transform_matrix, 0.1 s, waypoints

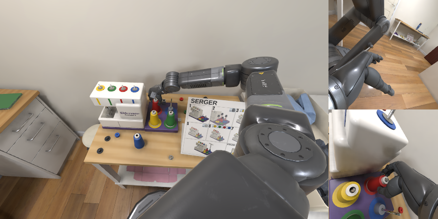R 505 -332 871, 1 -1 -100, 99 13 1, 32, tips 14 24 124, 24 71 125, 6 71 125, -10 43 56, -22 42 51. L -83 334 539, -77 44 -47, 51 86 -3, 96, tips 15 12 123, 21 -106 124, 4 -106 125, -13 -107 122, -28 -104 102. Base. Head -37 49. Camera 59 -48 1419, 51 -40 -76, -61 -80 1
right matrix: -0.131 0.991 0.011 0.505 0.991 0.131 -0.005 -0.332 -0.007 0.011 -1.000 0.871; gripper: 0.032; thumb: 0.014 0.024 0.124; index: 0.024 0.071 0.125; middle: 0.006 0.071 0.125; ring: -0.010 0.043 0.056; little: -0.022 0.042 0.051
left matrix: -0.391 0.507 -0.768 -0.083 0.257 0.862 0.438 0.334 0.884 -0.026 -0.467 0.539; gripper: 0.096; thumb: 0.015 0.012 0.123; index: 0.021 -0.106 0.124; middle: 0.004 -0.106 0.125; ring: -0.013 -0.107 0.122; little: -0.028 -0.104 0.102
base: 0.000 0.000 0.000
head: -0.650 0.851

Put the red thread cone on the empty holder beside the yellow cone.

right matrix: -0.118 0.993 0.012 0.504 0.993 0.119 -0.005 -0.333 -0.006 0.011 -1.000 0.871; gripper: 0.035; thumb: 0.014 0.022 0.124; index: 0.024 0.072 0.125; middle: 0.006 0.072 0.125
left matrix: -0.398 0.500 -0.769 -0.083 0.255 0.866 0.430 0.335 0.881 -0.025 -0.472 0.539
head: -0.654 0.851
